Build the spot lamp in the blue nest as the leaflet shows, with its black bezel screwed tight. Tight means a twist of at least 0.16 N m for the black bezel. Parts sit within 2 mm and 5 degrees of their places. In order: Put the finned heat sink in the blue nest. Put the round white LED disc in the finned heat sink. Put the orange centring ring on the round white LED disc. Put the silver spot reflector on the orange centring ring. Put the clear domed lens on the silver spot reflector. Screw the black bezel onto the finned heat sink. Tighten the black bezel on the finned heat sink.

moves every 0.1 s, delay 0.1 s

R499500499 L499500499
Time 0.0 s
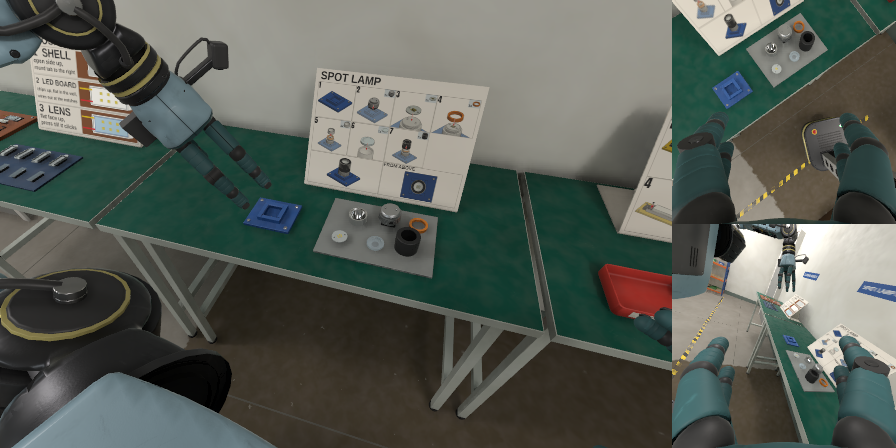C546 R570579273418507556548457576112t519434631i519566631m481566631r481434631e613559167 L464566338534591524562497422112t519566631i519434631m481434631r481566631e395529269 E539546

B501503502
B502511508
B504521516
R497499503 B506531523
B508541530
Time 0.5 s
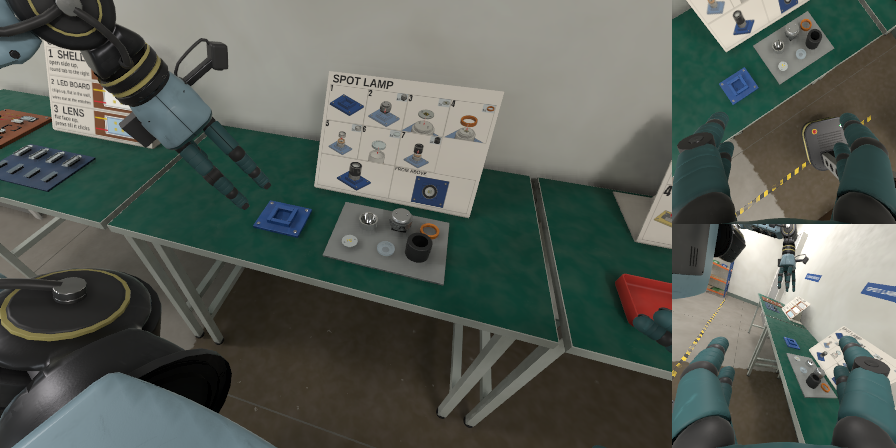C546 R569579273418507556548457576112t519434631i519566631m481566631r481434631e614559165 L463566339534591524562497422112t519566631i519434631m481434631r481566631e396529269 E539546

B509549537
B510556542
B511561545
B511564547
B511565548
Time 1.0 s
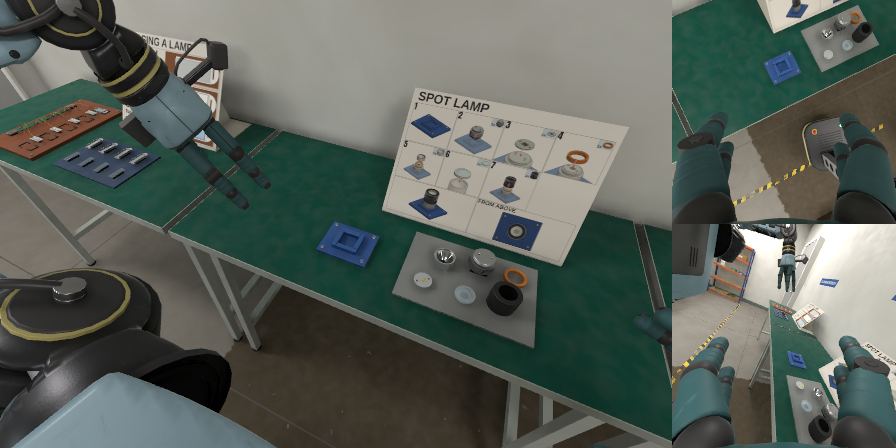C546 R570579273418507556548457576112t519434631i519566631m481566631r481434631e613559167 L464566338534591524562497422112t519566631i519434631m481434631r481566631e394529269 E539546

B511565548
L499499499 B511562547
B510558544
B509553539
B508545533
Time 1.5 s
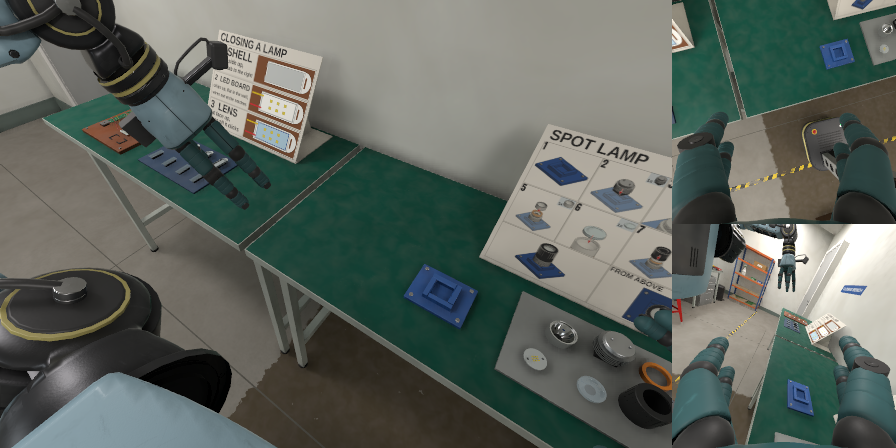C546 R570579272418507556548457576112t519434631i519566631m481566631r481434631e614559166 L464566338534591524562497422112t519566631i519434631m481434631r481566631e395529268 E539546

B507536527
L502498496 B505527520
B504517513
hold
hold
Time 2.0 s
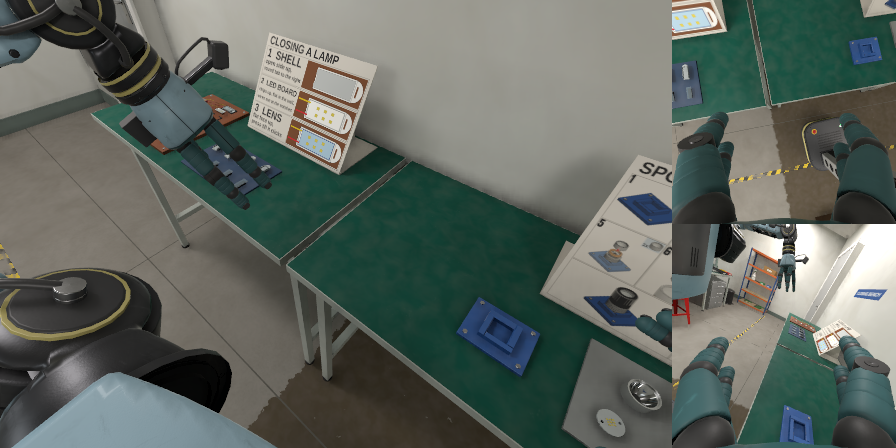C546 R570579272418507556548457576112t519434631i519566631m481566631r481434631e614559166 L464566338534591524562497422112t519566631i519434631m481434631r481566631e395529268 E539546

hold
hold
hold
hold
hold
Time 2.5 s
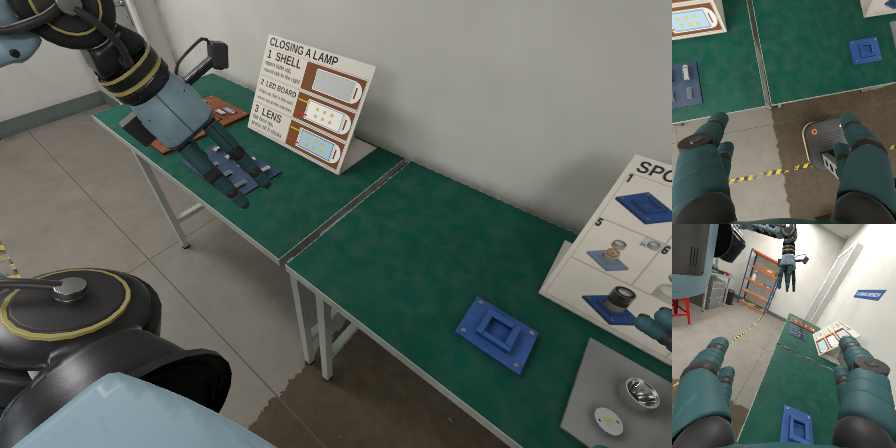C546 R570579273418507556548457576112t519434631i519566631m481566631r481434631e614559167 L464566338534591524562497422112t519566631i519434631m481434631r481566631e395529269 E539546

hold
hold
E491500
E469500
E436500
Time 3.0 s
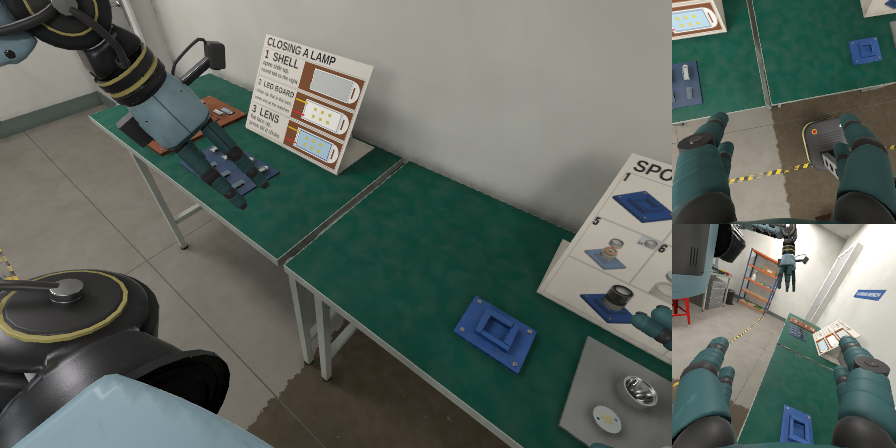C546 R568579275415507553545457578112t519434631i519566631m481566631r481434631e616559171 L460566337533591525565497424112t519566631i519434631m481434631r481566631e393529265 E537546

E403500
E376500
E361500
E358500
E368500
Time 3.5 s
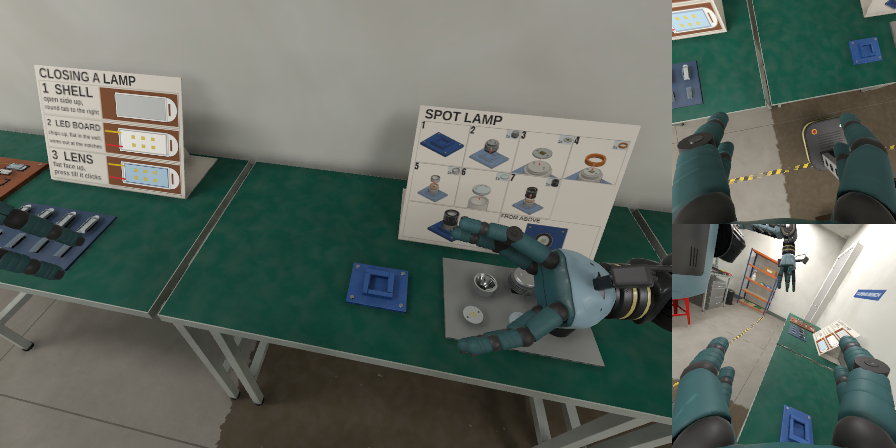C546 R522579307401507485484457589112t519434631i519566631m481566631r481434631e626559259 L399566283509591541599497485112t519566631i519434631m481434631r481566631e395529185 E496546

E391500
E424500
hold
hold
hold
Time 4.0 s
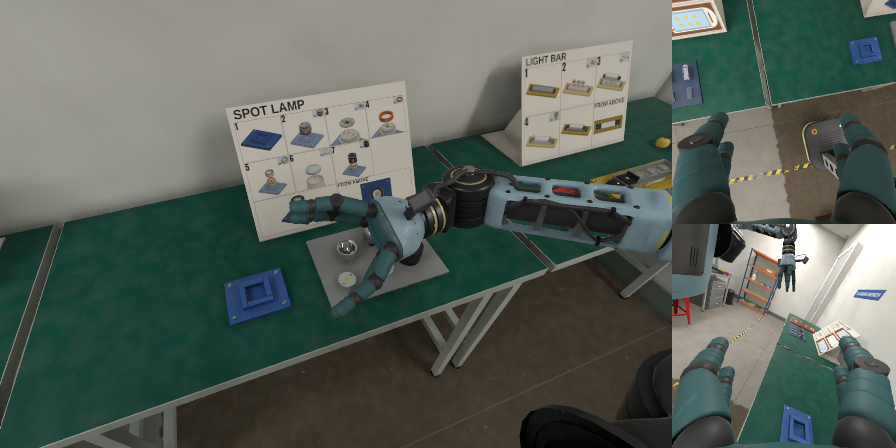C546 R495579309412507454456457579112t519434631i519566631m481566631r481434631e609559298 L387566247495591541598497518112t519566631i519434631m481434631r481566631e415529153 E477546

hold
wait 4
R500501499503500501500
R501503500508499502500
R501505502516498504500
R501508503524496506500
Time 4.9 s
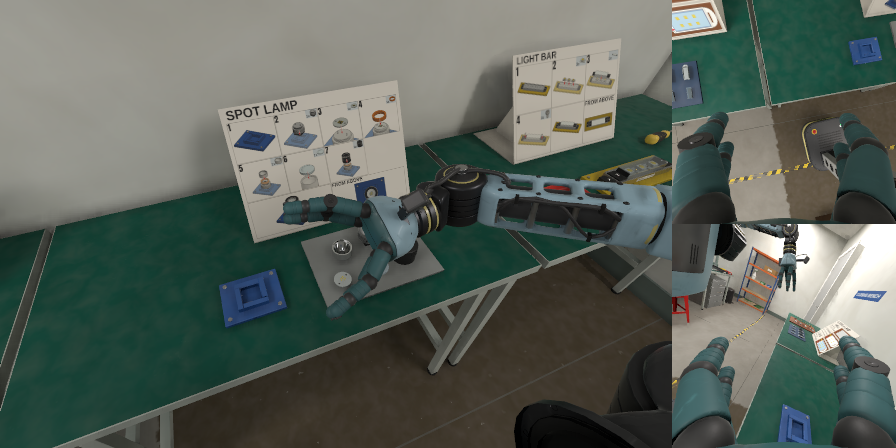C546 R495579309412508454456453576112t519434631i519566631m481566631r481434631e609559298 L387566246495591541598497518112t519566631i519434631m481434631r481566631e416529153 E477546

R502512505532495508500
R502515506540493510500
R503518509547490512500
R504520511554488513500
R505523515560484514500
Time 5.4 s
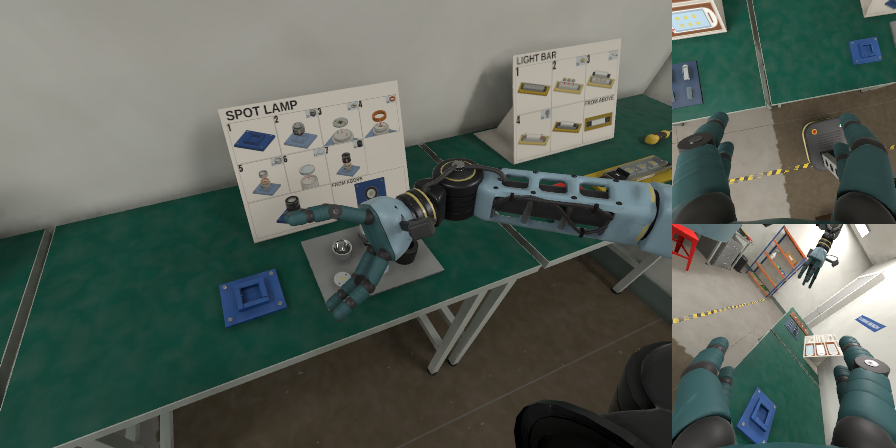C546 R495585312414520452460416538112t519434631i519566631m481566631r481434631e607560300 L387566246495591541598497518112t519566631i519434631m481434631r481566631e416529153 E477546

R505525518565481515500e495499507
R506527521569476516500e494498508
R508528525572472516500
R510528529575468515500
R511528532576463513500
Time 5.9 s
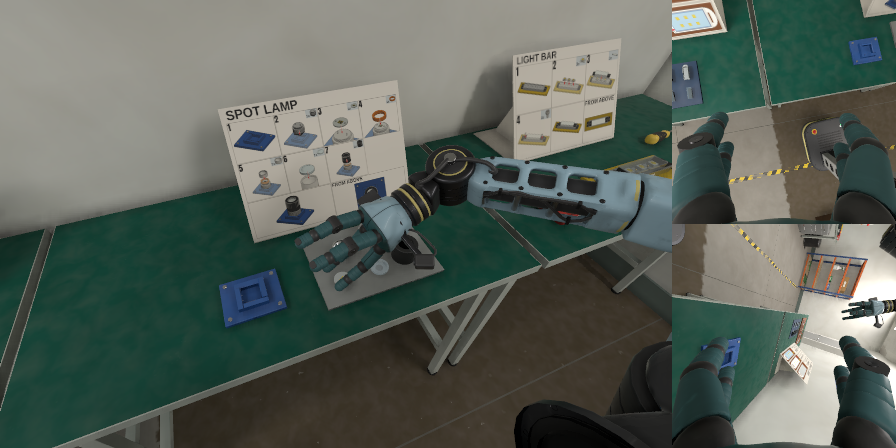C546 R498597320421543457486418444112t519434631i519566631m481566631r481434631e604561303 L387566246495591541598497518112t519566631i519434631m481434631r481566631e416529153 E477546

R513527536577459511500
R514525539576455509500e491500509
R515523542574452506500e491499509
R516521544571449502500e491498509
R518518545568448499500e493499507
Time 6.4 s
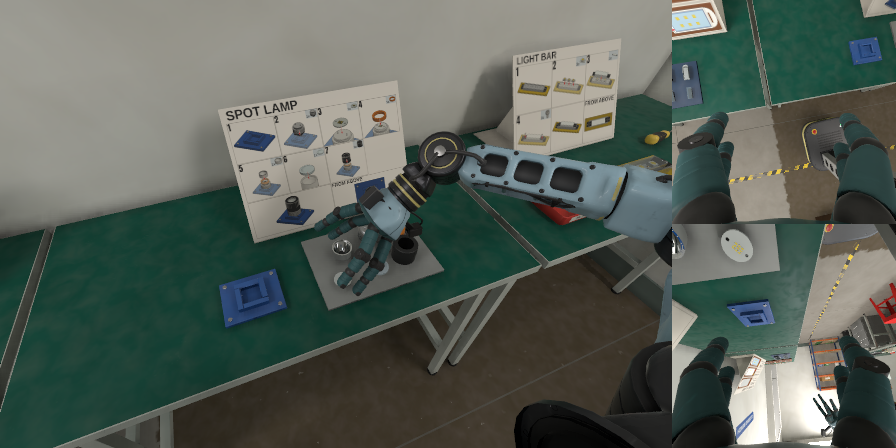C546 R503608336433569474545510411112t519434631i519566631m481566631r481434631e601561306 L387566246495591541598497518112t519566631i519434631m481434631r481566631e416529153 E477546

R519515546564447495500e491500508
R519511545559447492500e492500507
R519508544554448489500e492500507
R519505542549450487500e492500507
R519503540544453485500e493500506
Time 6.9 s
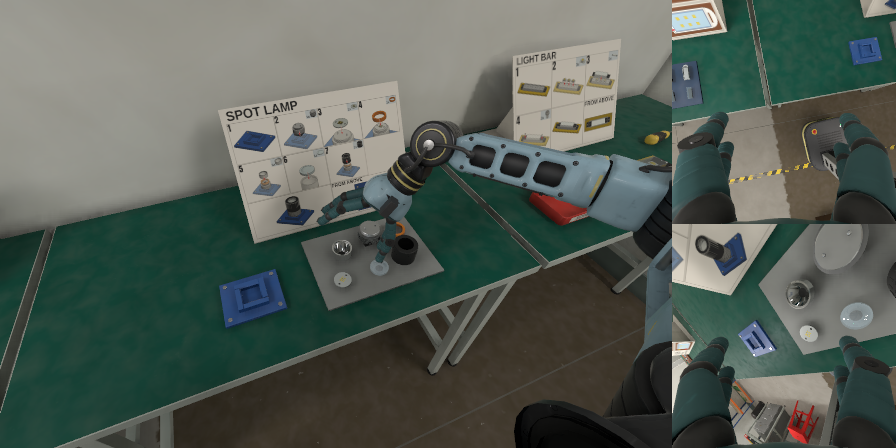C546 R510614356450586498586550495112t519434631i519566631m481566631r481434631e597561309 L387566246495591541598497518112t519566631i519434631m481434631r481566631e416529152 E477546

R517500536538457484500e494499505
R516499533533461484500
R514498528528466485500
R512497523523472486500
R510497518518478489500
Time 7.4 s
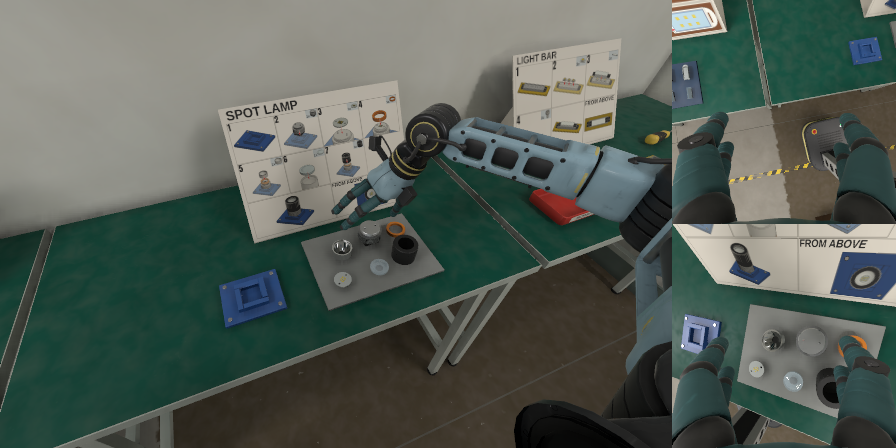C546 R517615370464592517576518563112t519434631i519566631m481566631r481434631e595561311 L387566246495591541598497518112t519566631i519434631m481434631r481566631e416529152 E477546

R508497514513483491500
R505498509508489494500
hold
hold
hold
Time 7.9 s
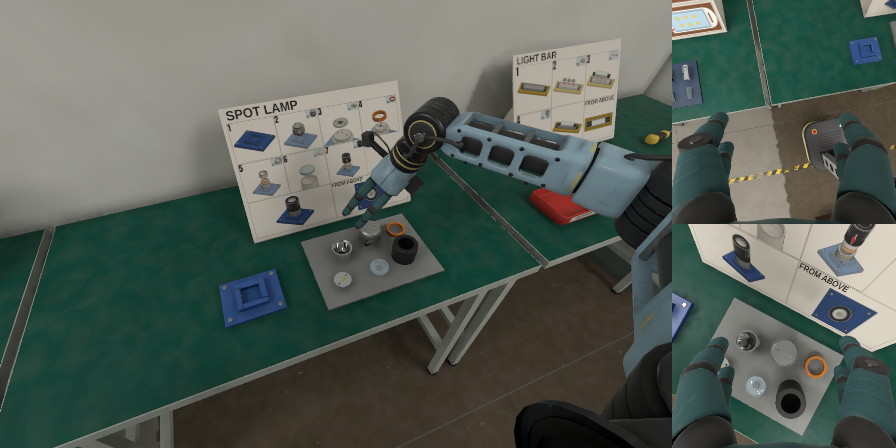C546 R520614375469592524563501578112t519434631i519566631m481566631r481434631e594561312 L387566246495591541598497518112t519566631i519434631m481434631r481566631e416529152 E477546

R501499499
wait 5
R501499498
hold
hold
hold
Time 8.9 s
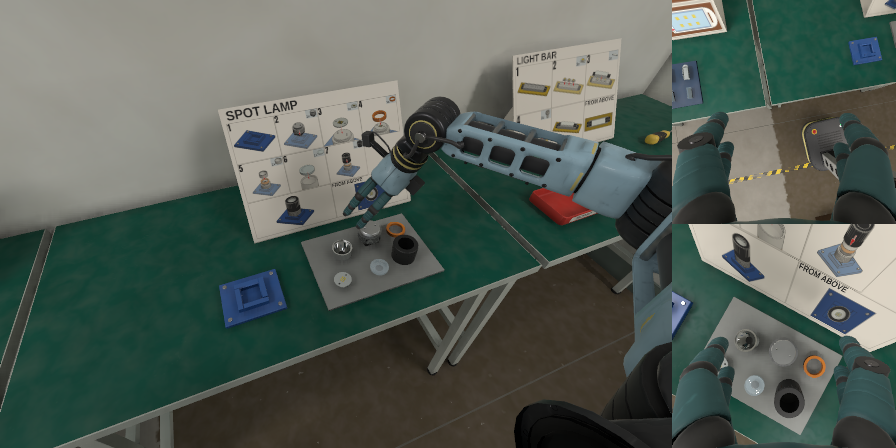C546 R520614375469592524563500578112t519434631i519566631m481566631r481434631e595561312 L387566246495591541598497518112t519566631i519434631m481434631r481566631e416529152 E477546

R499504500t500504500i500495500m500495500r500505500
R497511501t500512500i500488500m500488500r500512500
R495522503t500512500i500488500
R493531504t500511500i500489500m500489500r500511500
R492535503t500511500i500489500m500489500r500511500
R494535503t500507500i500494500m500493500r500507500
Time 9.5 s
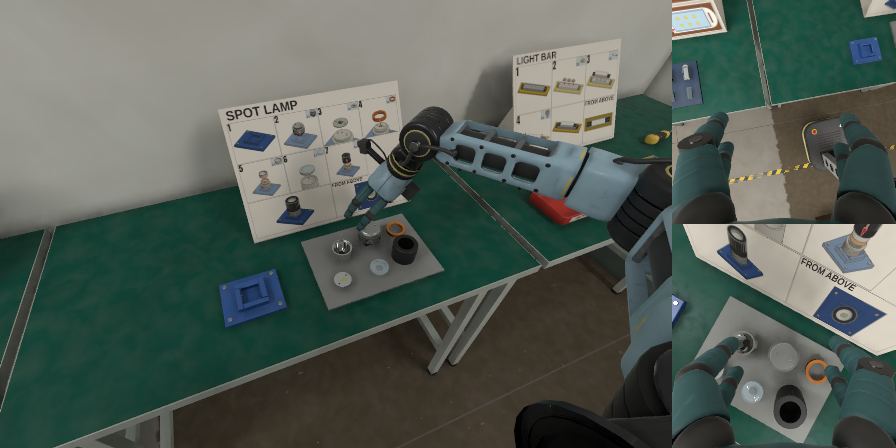C546 R518621376469592524563501578088t519448631i519552631m481553631r481447631e592564313 L387566246495591541598497518112t519566631i519434631m481434631r481566631e416529153 E477546

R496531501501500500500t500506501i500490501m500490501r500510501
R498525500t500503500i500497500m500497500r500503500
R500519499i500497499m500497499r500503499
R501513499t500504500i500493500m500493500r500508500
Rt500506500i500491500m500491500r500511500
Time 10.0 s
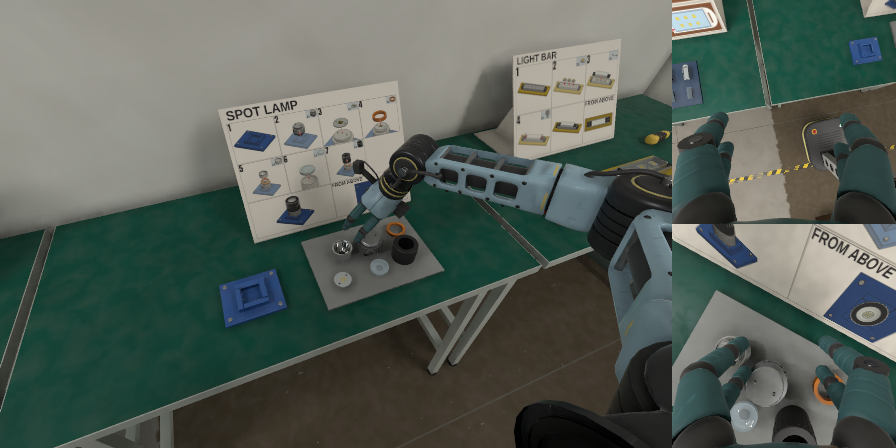C546 R516632377469592525562500578072t519456632i519544631m481544631r481455631e590567314 L387566246495591541598497518112t519566631i519434631m481434631r481566631e416529153 E477546

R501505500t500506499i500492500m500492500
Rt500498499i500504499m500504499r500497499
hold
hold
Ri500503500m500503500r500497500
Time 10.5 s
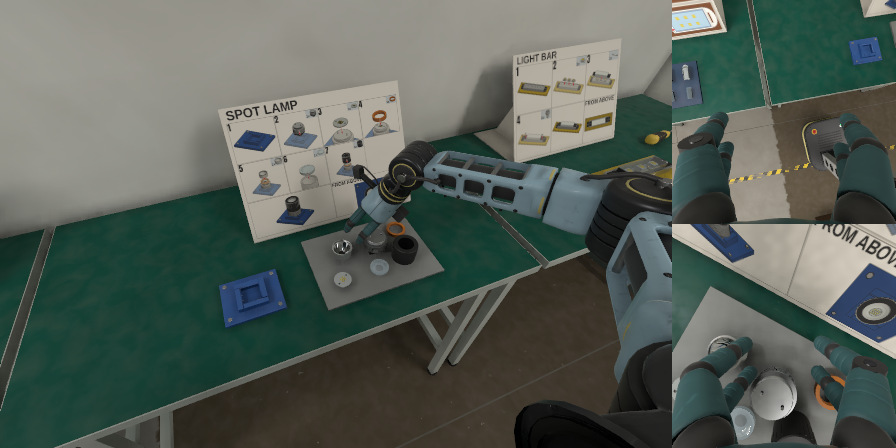C546 R516634377469592525562500578069t519457631i519542631m481542631r481458631e590567314 L387566246495591541598497518112t519566631i519434631m481434631r481566631e416529152 E477546

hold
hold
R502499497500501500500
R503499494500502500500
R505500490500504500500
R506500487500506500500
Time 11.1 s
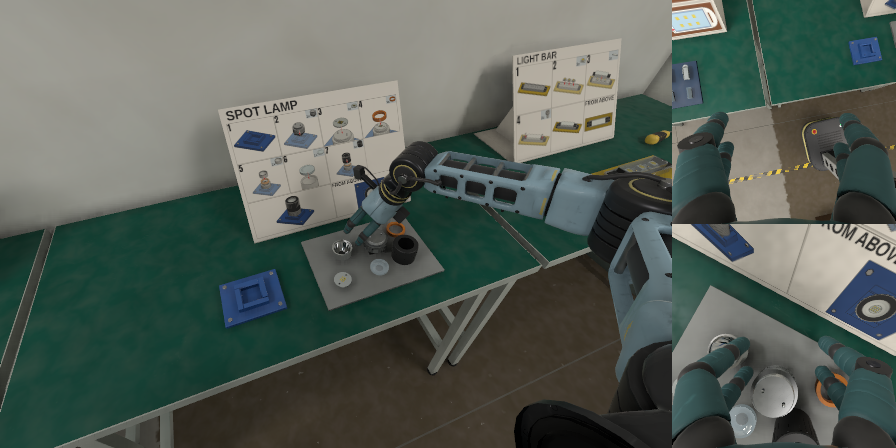C546 R518634375470592526565500576070t519457631i519544631m481544631r481456631e591567313 L387566246495591541598497518112t519566631i519434631m481434631r481566631e416529152 E477546

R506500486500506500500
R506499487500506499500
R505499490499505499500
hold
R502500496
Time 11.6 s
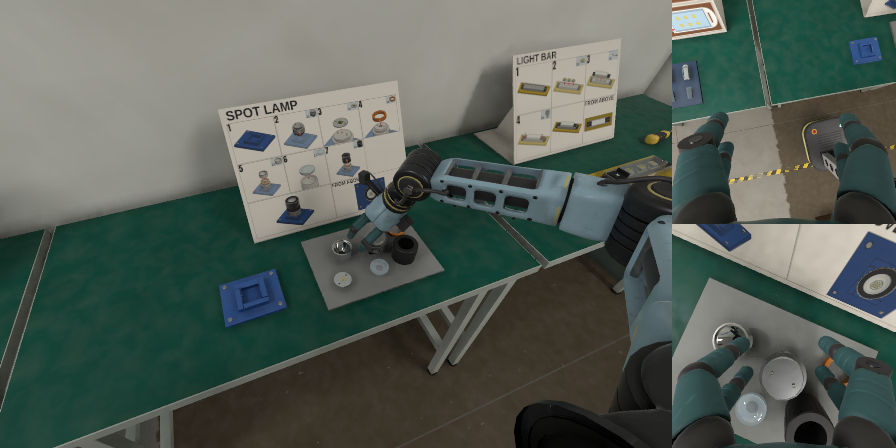C546 R519634372472592527570500572070t519457631i519544631m481544631r481456631e594566311 L387566246495591541598497518112t519566631i519434631m481434631r481566631e416529153 E477546

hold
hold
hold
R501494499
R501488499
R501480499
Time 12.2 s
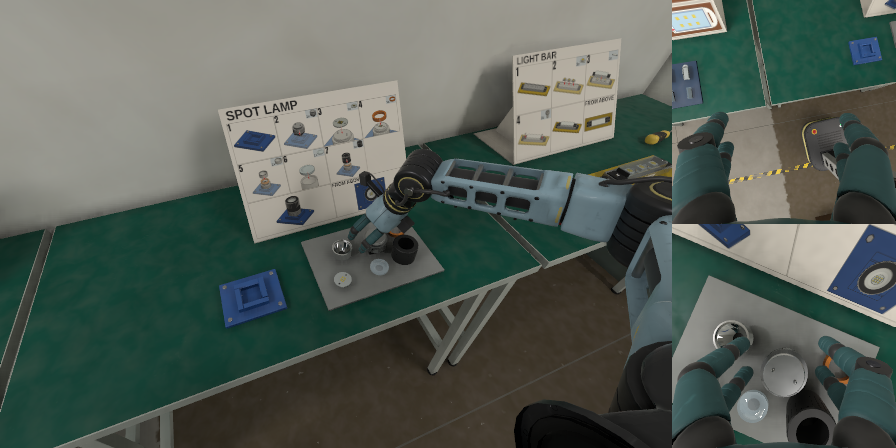C546 R520633371473592527570500571070t519457631i519544631m481544631r481456631e594566311 L387566246495591541598497518112t519566631i519434631m481434631r481566631e416529152 E477546

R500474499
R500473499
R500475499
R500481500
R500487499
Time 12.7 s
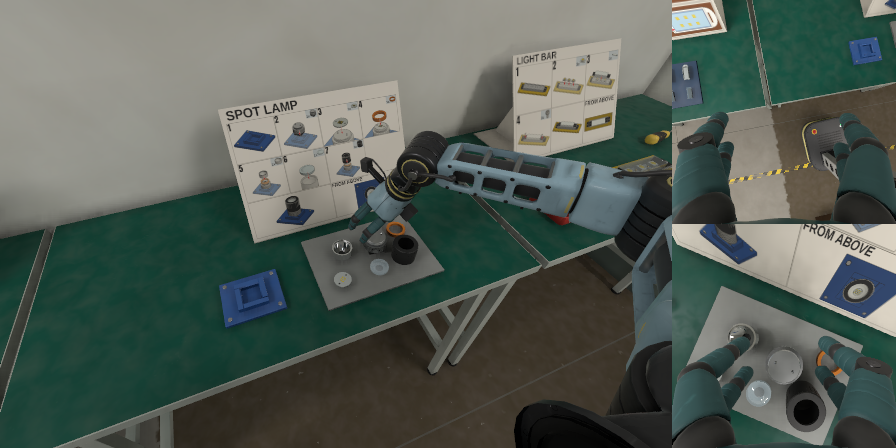C546 R520624371473592527570500571071t519457631i519544631m481544631r481456631e596563311 L387566246495591541598497518112t519566631i519434631m481434631r481566631e416529153 E477546

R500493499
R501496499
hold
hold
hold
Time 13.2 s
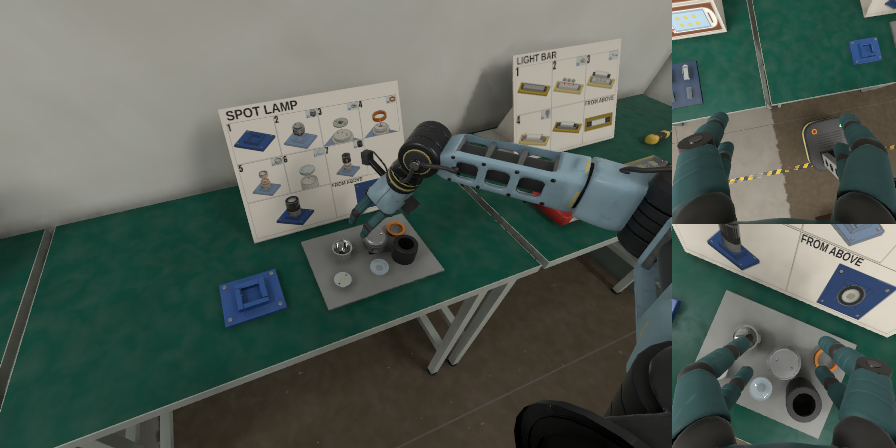C546 R520621371473592527570500571071t519457631i519544631m481544631r481456631e596563311 L387566246495591541598497518112t519566631i519434631m481434631r481566631e416529152 E477546

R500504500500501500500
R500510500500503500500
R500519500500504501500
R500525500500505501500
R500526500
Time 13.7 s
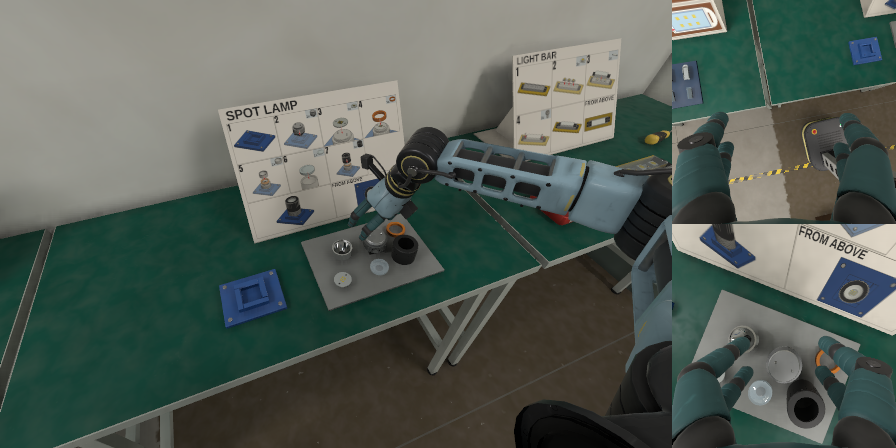C546 R520628371473592528573501568071t519457631i519544631m481544631r481456631e595564311 L387566246495591541598497518112t519566631i519434631m481434631r481566631e416529152 E477546

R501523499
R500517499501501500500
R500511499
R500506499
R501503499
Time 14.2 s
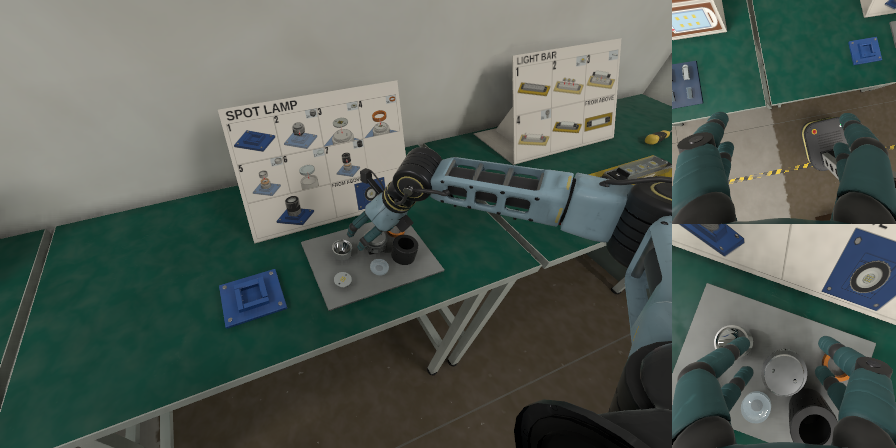C546 R519634372474592529574500567071t519457631i519544631m481544631r481456631e594567311 L387566246495591541598497518112t519566631i519434631m481434631r481566631e416529152 E477546

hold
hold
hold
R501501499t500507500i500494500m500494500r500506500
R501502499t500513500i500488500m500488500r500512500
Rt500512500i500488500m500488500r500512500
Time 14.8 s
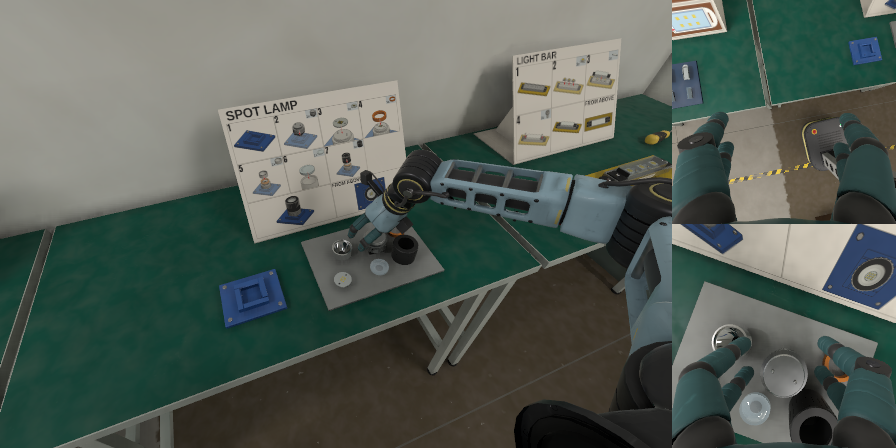C546 R520634371474592529574500567060t519463631i519539631m481539631r481461631e594567311 L387566246495591541598497518112t519566631i519434631m481434631r481566631e416529152 E477546

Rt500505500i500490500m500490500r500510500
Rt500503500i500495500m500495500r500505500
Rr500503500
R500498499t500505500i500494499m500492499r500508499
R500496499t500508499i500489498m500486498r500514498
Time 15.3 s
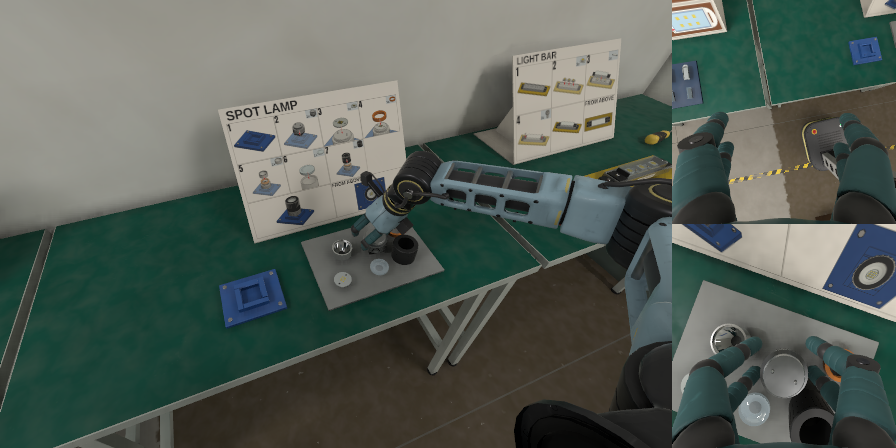C546 R520634371474592529574500567042t519471631i519530631m481533631r481467631e594567311 L387566246495591541598497518112t519566631i519434631m481434631r481566631e416529153 E477546

R500490499t500507498i500489497m500486497r500514497
R499483498t500498501i500503501m500496500r500504500
R492477495500499500500t500495501m500495500r500505500
R482476490
R467480483500498500500m500493499r500507499e486496511
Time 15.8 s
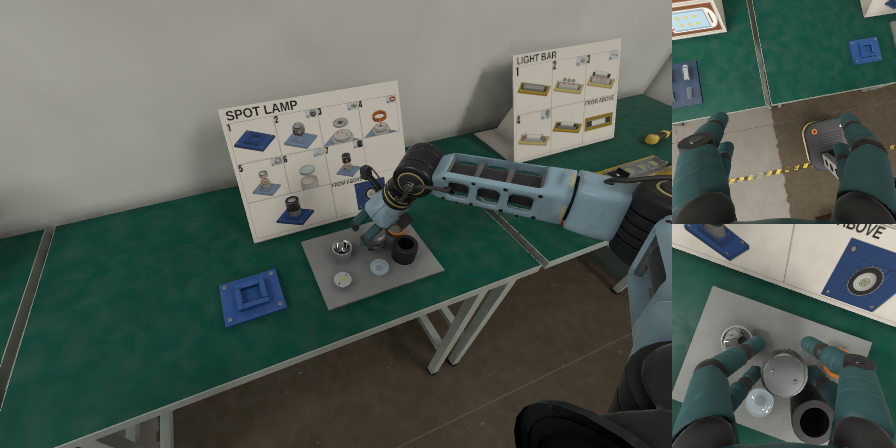C546 R516627370473592529574500568040t519472631i519528631m481533632r481467632e594565311 L387566246495591541598497518112t519566631i519434631m481434631r481566631e416529152 E477546

R453486476500498500500r500508499e478499515
R443492471500497500500m500492499e471502518
R438496467500497500500m500491499r500509499
R435497466500497500500m500490498r500510498
R434498465500497500500
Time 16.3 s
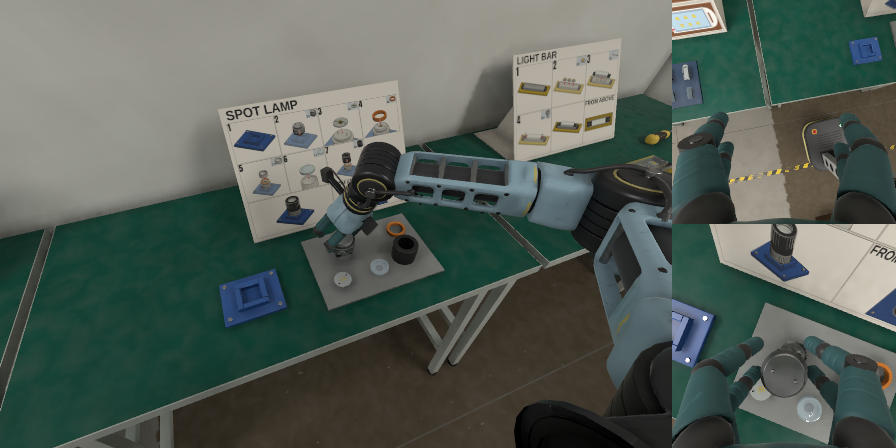C546 R496625359473592528571500570041t519471631i519529631m481533632r481467632e582566318 L387566246495591541598497518112t519566631i519434631m481434631r481566631e416529152 E477546

R434499465500497500500m500489498r500511498
R435499465500497501500m500488498r500512498
R439499467500497501500
R444499470m500487498r500513498
R451500473500498501500m500486497r500514497
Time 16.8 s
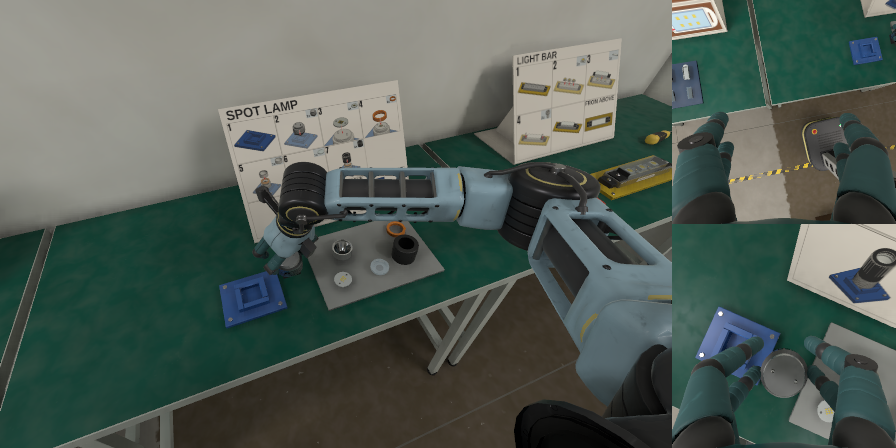C546 R470625345472592527569500573041t519471631i519529631m481533632r481467631e561570323 L387566246495591541598497519112t519566631i519434631m481434631r481566631e416529152 E477546

R457502476500498500500
R466505481m500485497r500515497
R474508485500498501500m500484497r500516497
R484509490
R491508494m500483496r500517496
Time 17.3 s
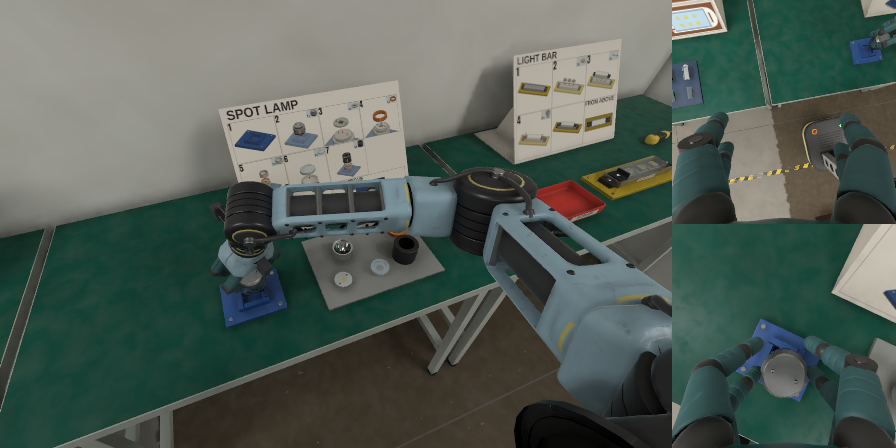C546 R456627338471592526567500574041t519471631i519529631m481532631r481468631e548572323 L387566246495591541598497519112t519566631i519434631m481434631r481566631e416529152 E477546

R497506497
R499503498500500500500m500482496r500518496
R501501499m500481496
Rr500519496
Rm500480495r500520496
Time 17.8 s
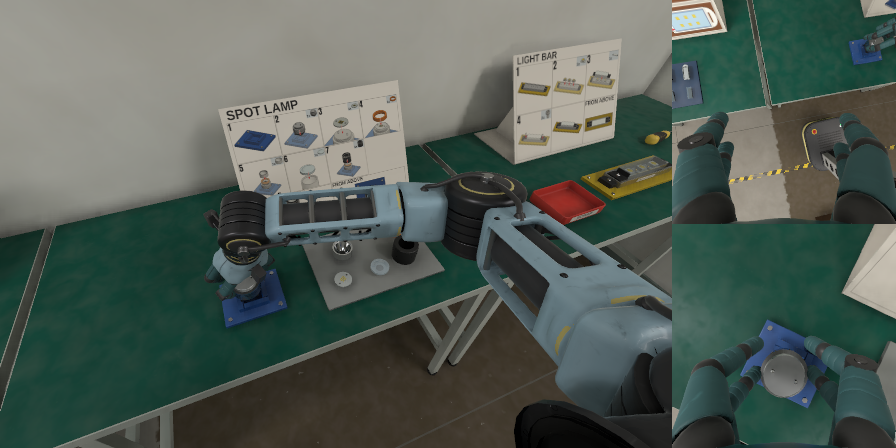C546 R455629337471592526567500575041t519471631i519529631m481532631r481468631e547573322 L387566246495591541598497518112t519566631i519434631m481434631r481566631e416529152 E477546

hold
Rm500479495r500521495
hold
Rm500478495r500522495
Rm500478494
R502499500m500477494r500523494
Rm500476494r500524494
hold
Rm500475493
Rr500525493
Rm500474493r500526493
hold
R502500500m500473493r500527493
R503503501501501501500m500473492r500527492
R504506501m500472492r500528492
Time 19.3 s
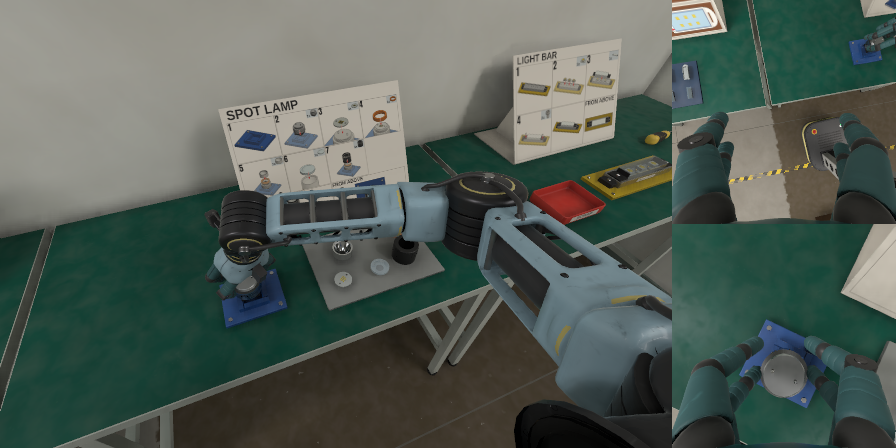C546 R455629338471592526567500575041t519471631i519529631m481532631r481468631e548573322 L387566246495591541598497518112t519566631i519434631m481434631r481566631e416529152 E477546

R503507501502501502500
R502507500r500529492
R501507499501501501500m500471491r500529491
R501506499r500530491
R501505499m500470491
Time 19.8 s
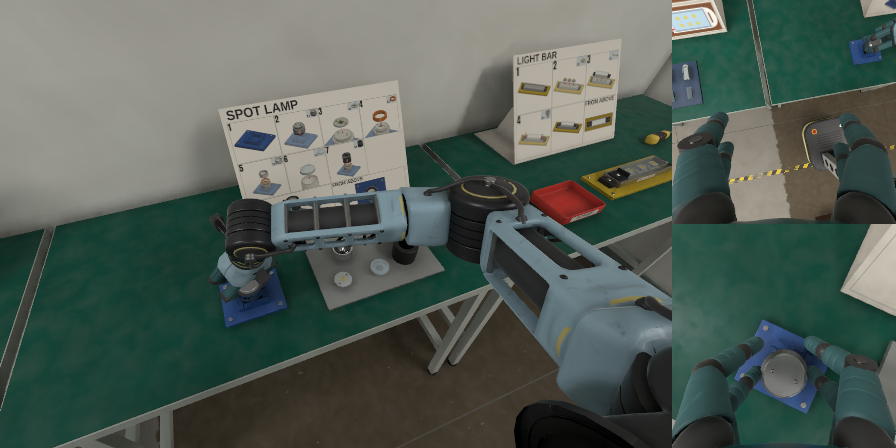C546 R455632338470591528568500574041t519471631i519529631m481532631r481468631e548574322 L387566246495591541598497518112t519566631i519434631m481434631r481566631e416529152 E477546

R502503499r500531490
R502502499m500469490
hold
Rm500468490r500532490
R501500500r500532489
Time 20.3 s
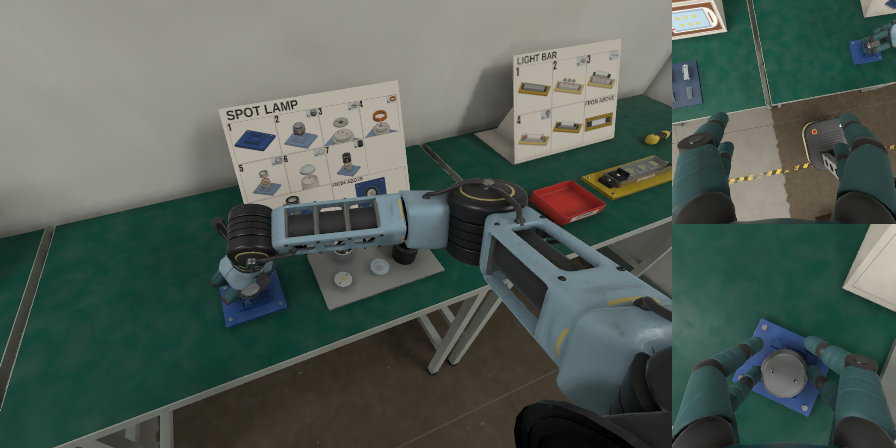C546 R456634338470591528568500573041t519471631i519529631m481532631r481468631e548575322 L387566246495591541598497518112t519566631i519434631m481434631r481566631e416529152 E477546

Rm500467489r500533489
hold
Rr500534488
Rm500466488
hold
Rm500465488r500535488
Rr500535487
R501501500m500464487r500536487
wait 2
Rt500498500i500502500m500499500r500501500
Rt500489502i500511502m500508502r500492502
Rt500476502i500522502m500519502r500481502
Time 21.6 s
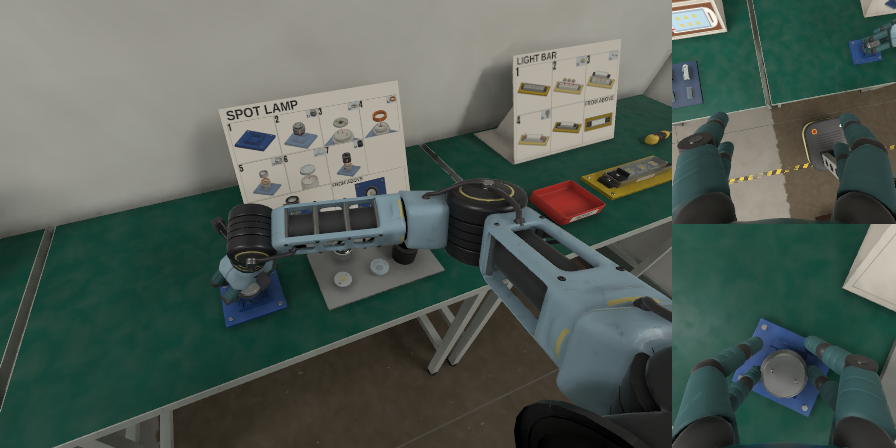C546 R456634338470591528568500573053t519465632i519534633m481535632r481464632e548575322 L387566246495591541598497518112t519566631i519434631m481434631r481566631e416529153 E477546

Rt500468500i500532500m500530500r500471500
Ri500525499m500524499
Ri500515498
Rt500494499i500509498m500509498r500491498
hold
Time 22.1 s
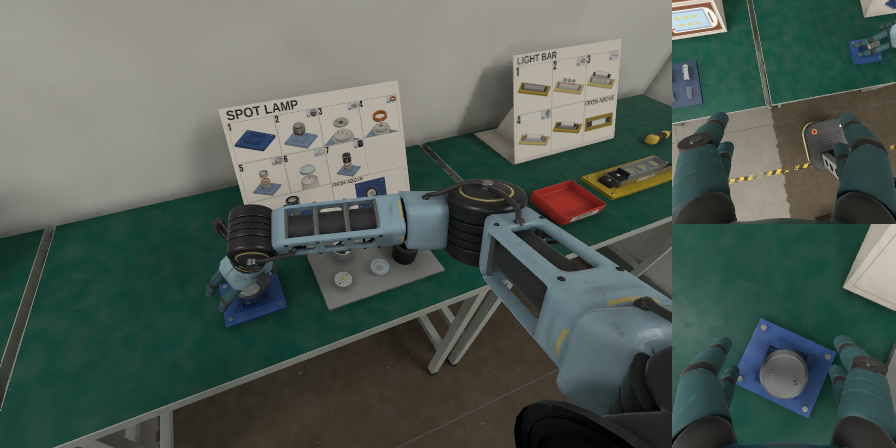C546 R456634338470591528568500573110t519436632i519562632m481562632r481438632e548575322 L387566246495591541598497518112t519566631i519434631m481434631r481566631e416529153 E477546

hold
R501492499t500511499i500490499m500489499r500511499
R502485499t500512500m500489500r500511500
R505480500500498500500t500510499i500489499m500489499r500511499
R512480502500496500500t500511499i500489499m500490499r500511499
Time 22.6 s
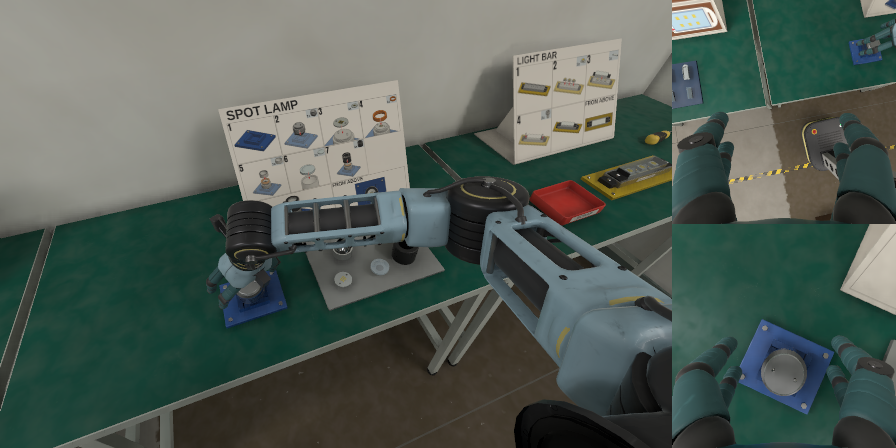C546 R456631338470591528568500574093t519446631i519555631m481555631r481445631e549573322 L387566246495591541598497518112t519566631i519434631m481434631r481566631e416529152 E477546

R524483504499493500500t500511498i500488499m500489500r500511499
R538486507499491499500t500512492i500488493m500488493r500512492
R551491509499488499500t500516485i500486487m500487488r500514487
R561495510499486498500t500515484i500484483m500483483r500516483
R565498511499485498500t500512487i500487486m500486485r500513486
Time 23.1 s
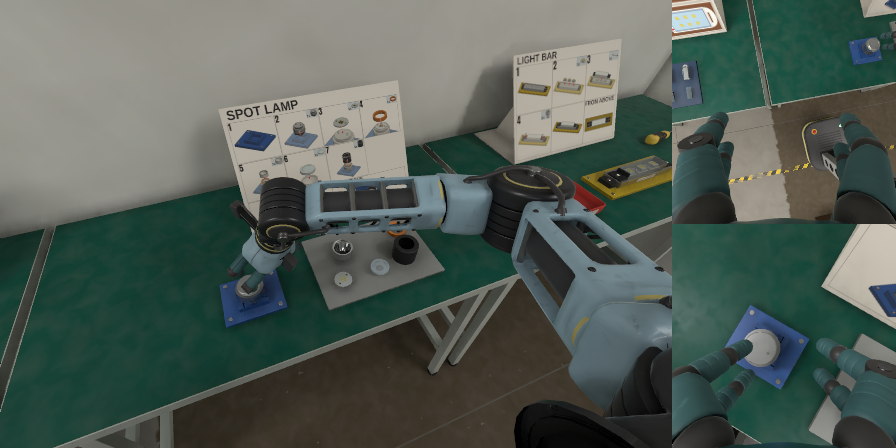C546 R471625341467592523557500582051t519468618i519535620m481536621r481465620e565570323 L387566246495591541598497518112t519566631i519434631m481434631r481566631e416529152 E477546

R564500510499486498500t500508492i500490490m500490489r500510490
R558503509499487498500t500503497i500496496m500497495r500504496
R550506508499489498500t500502498i500498497m500498497r500502497
R541511507499490499500t500499500i500501500m500501500r500499500
R534515505499492499500t500502499i500497499m500497499r500503499
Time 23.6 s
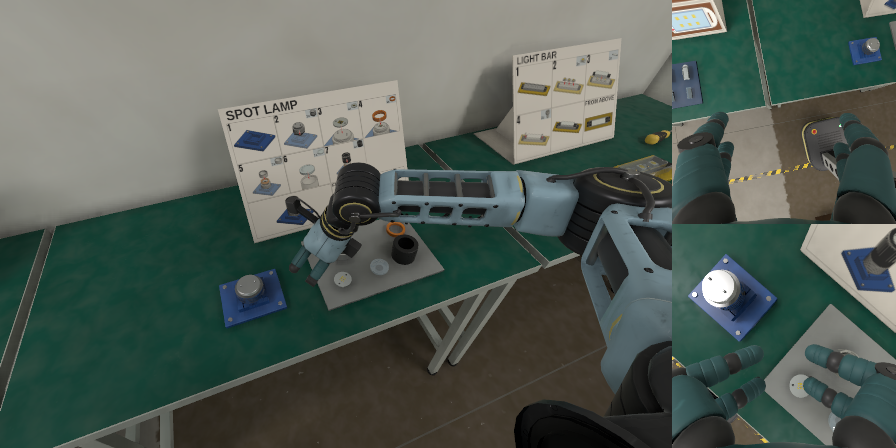C546 R492627345465592517542499591035t519475610i519526611m481527611r481474611e585567317 L387566246495591541598497518112t519566631i519434631m481434631r481566631e416529153 E477546

R525519504499493499500t500501500i500498499m500498499r500502499
R518521503499494499500t500502499i500497499m500497499r500503499
R511519501t500500499i500500499m500499499r500500499
R505515500t500499500i500500499
Rt500499500
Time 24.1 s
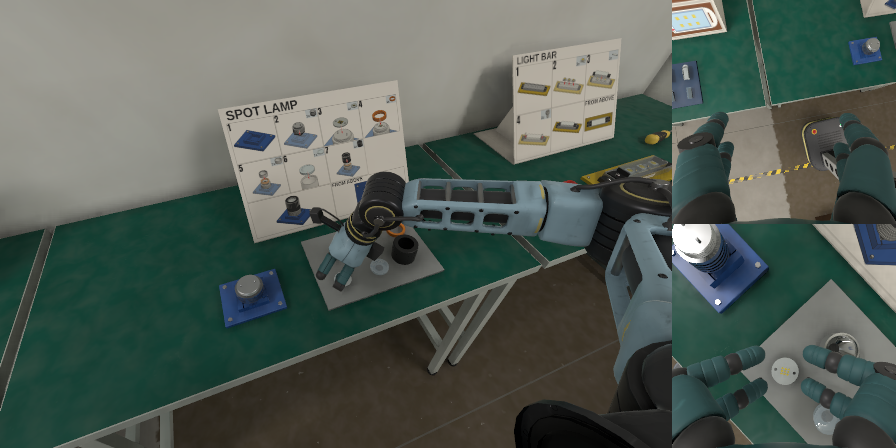C546 R500634346465593513535500594032t519476609i519524610m481524610r481476610e589568314 L387566246495591541598497518112t519566631i519434631m481434631r481566631e416529153 E477546

R501504499
hold
hold
hold
R500504500500501500500e498498502
R499509501500503500500
